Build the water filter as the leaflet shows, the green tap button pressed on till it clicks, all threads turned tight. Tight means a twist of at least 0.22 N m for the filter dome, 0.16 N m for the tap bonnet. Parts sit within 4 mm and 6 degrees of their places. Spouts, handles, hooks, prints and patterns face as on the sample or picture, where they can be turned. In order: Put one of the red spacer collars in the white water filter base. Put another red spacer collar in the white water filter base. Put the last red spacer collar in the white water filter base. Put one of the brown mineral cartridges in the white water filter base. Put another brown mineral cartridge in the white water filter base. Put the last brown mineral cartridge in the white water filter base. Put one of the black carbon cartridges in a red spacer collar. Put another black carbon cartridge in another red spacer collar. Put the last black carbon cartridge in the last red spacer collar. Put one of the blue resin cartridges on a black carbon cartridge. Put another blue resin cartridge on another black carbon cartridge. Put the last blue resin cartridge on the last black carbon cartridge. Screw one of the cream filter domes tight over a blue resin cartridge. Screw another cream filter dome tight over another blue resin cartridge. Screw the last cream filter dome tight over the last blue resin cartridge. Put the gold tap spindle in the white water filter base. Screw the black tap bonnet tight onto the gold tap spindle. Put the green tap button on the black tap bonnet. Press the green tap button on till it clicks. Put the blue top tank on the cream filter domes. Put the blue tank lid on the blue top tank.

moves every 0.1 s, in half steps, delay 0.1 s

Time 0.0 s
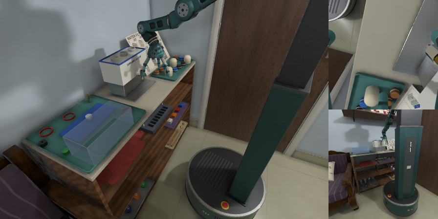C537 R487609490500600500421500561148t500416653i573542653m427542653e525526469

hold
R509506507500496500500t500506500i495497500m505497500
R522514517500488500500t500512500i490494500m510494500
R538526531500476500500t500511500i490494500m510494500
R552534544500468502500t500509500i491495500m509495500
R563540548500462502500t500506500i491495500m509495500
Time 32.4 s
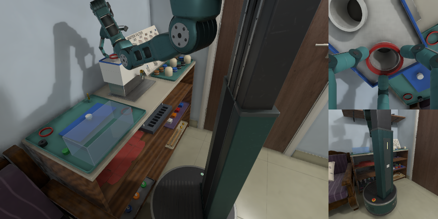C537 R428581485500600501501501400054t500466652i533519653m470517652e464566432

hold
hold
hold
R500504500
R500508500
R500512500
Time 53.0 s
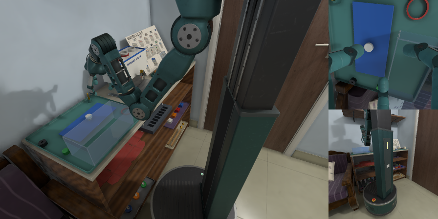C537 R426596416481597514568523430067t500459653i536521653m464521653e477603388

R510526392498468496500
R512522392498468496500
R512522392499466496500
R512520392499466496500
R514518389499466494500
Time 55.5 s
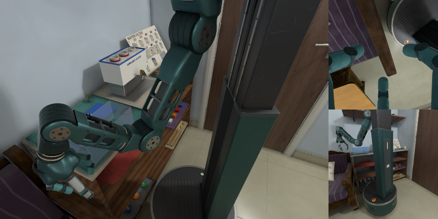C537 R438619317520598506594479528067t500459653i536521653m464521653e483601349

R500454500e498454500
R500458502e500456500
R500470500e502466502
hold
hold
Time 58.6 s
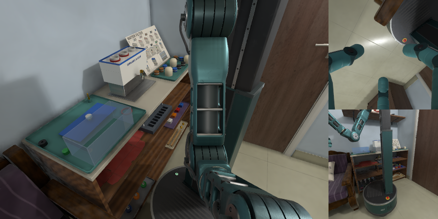C537 R525608259507598519535479592067t500459653i536521653m464521653e526590315

R498500500 B500500538
B500500529
R498500500 B500500519
B500500509
R498500500500502500500 B497500502
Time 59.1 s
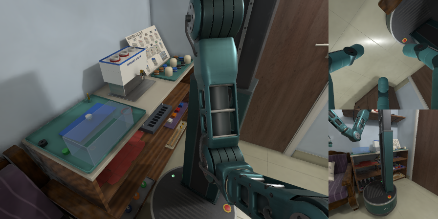C537 R540608258504598520522479595067t500459653i536521653m464521653e534590314

R498500500 B492500500
B484500499
B476500499
B467500500
B460500500
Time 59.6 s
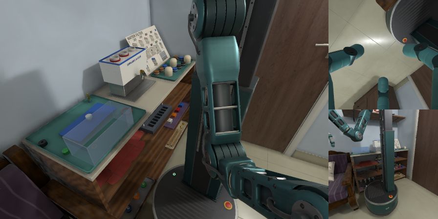C537 R543608263505598520523479595067t500459653i536521653m464521653e538590319

B454500500
B448500500
B443500500
B438500500
B434500500
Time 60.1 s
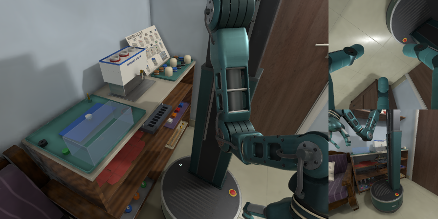C537 R557608284505598520523479595067t500459653i536521653m464521653e551590340

B430500500
B428500500
B427500500
B426500500
B426500500
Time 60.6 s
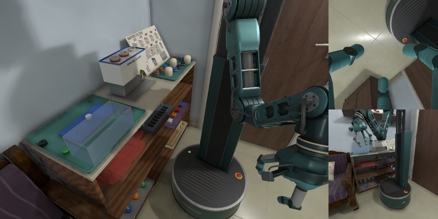C537 R577608315504598520523479595067t500459653i536521653m464521653e572590370

B427500500
B429500500
B431500500
B435500500
B440500500
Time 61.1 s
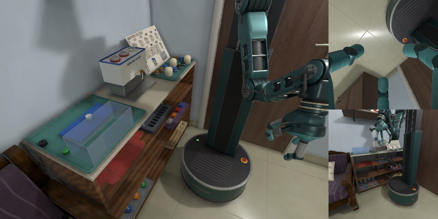C537 R598608346504598520523479595067t500459653i536521653m464521653e593590402

B445500500
B450500500
B456500500
B463500500
B471500500
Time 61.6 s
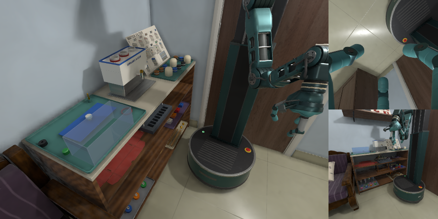C537 R614608370504598520523480595067t500459653i536521653m464521653e608590425

B478500500
B486500500
hold
B499500497
B501500491
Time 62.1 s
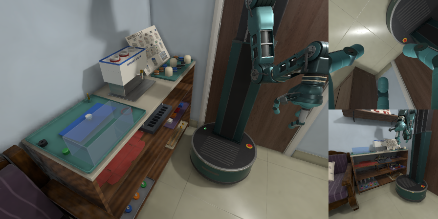C537 R620608379504598520523480595067t500459653i536521653m464521653e614590434

B502500482
B504500474
B504500467
R498500500 B505500460
B505500453
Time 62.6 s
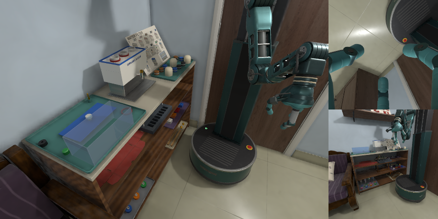C537 R611608377506598520529479593067t500459653i536521653m464521653e609590433

R498500500 B506500447
B507500441
B508499435
R498500500 B508499430
B509499427
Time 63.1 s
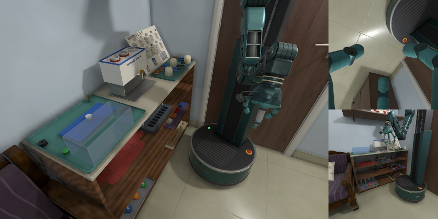C537 R585608379510598518547479586067t500459653i536521653m464521653e595590434

B510499423
B510499420
R498500500 B510499417
B510499415
B510499413
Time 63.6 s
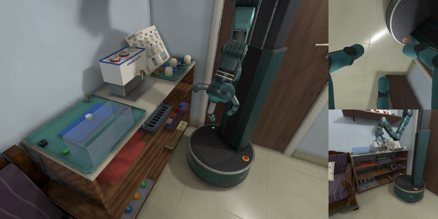C537 R550608389514598515570479569067t500459653i536521653m464521653e575590440

B510499413
B510499413
B511499414
B510499415
B510499418
